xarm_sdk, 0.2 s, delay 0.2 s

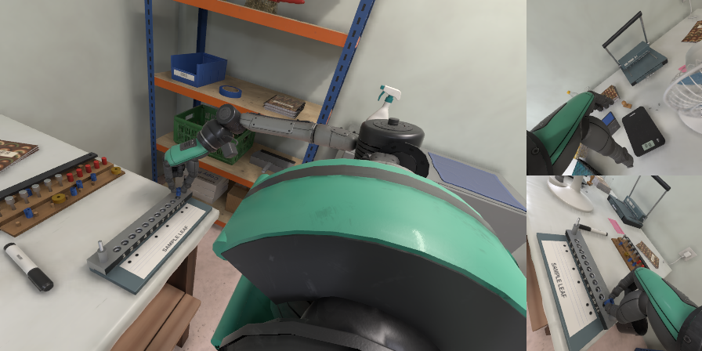R 409 -512 819, 4 4 -100, 82 57 6, 2, tips 16 34 125, 17 55 126, 6 46 63, -10 43 56, -22 41 51. L 516 242 1132, 0 0 -100, -100 0 0, 96, tips 15 12 123, 21 -106 124, 4 -106 125, -13 -107 122, -28 -104 102. Base. Head -72 30. Camera 128 -86 1228, 15 -82 -55, -93 -31 21
right.set_servo_cartesian([408.7, -512.5, 818.7, 176.7, -0.3, 124.9])
right.set_gripper_position(16)
right.move_thumb(15.6, 33.8, 124.7)
right.move_index(16.7, 55.5, 126.1)
right.move_middle(6.3, 45.6, 62.7)
right.move_ring(-9.9, 43.1, 55.7)
right.move_little(-21.8, 41.5, 50.6)
left.set_servo_cartesian([515.8, 241.6, 1132.0, -179.8, 0.0, -90.0])
left.set_gripper_position(850)
left.move_thumb(15.1, 12.0, 123.1)
left.move_index(21.1, -105.7, 124.2)
left.move_middle(4.0, -106.2, 125.3)
left.move_ring(-12.5, -106.9, 121.5)
left.move_little(-28.1, -104.4, 102.2)
base.move(0.0, 0.0, 0.0)
head.move(-71.9, 30.0)

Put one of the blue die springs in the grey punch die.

right.set_servo_cartesian([408.9, -512.6, 816.4, 176.8, -0.3, 124.8])
right.set_gripper_position(0)
right.move_thumb(17.0, 43.7, 122.1)
right.move_index(18.0, 45.5, 122.7)
right.move_middle(6.2, 44.8, 63.4)
right.move_ring(-10.0, 43.3, 55.6)
right.move_little(-21.4, 41.5, 50.6)
left.set_servo_cartesian([515.7, 241.8, 1132.1, -179.8, 0.0, -90.0])
